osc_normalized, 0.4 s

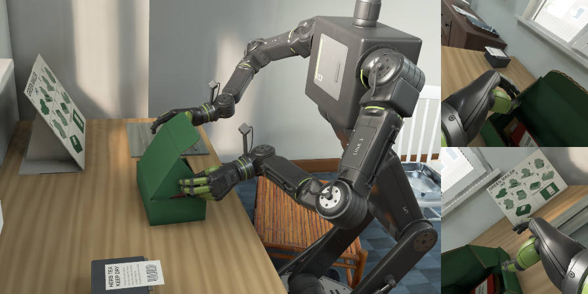R 503 -213 132, 60 72 -35, 77 -64 0, 81, tips 15 -1 125, 24 95 126, 6 95 126, -10 40 66, -21 39 60. L 495 86 119, 86 -39 -34, -42 -91 -2, 1, tips 16 -39 124, 24 -56 125, 6 -55 125, -10 -43 56, -22 -41 51. Base. Camera 699 1161 739, -24 -87 -42, -97 23 7

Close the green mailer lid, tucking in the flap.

[0.126, -0.058, 0.131, -0.004, 0.009, 0.433, -0.71, 0.000, 0.000, 0.000, 0.000, 0.000, 0.000, 0.000, 0.000, 0.000, 0.000, 0.000, 0.000, 0.000, 0.000, 0.000, 0.000, 0.000, 0.000, 0.000, 0.000, 0.000, 1.00, 0.000, 0.000, 0.000, 0.000, 0.000, 0.000, 0.000, 0.000, 0.000, 0.000, 0.000, 0.000, 0.000, 0.000, 0.000, 0.000, 0.000, 0.000]
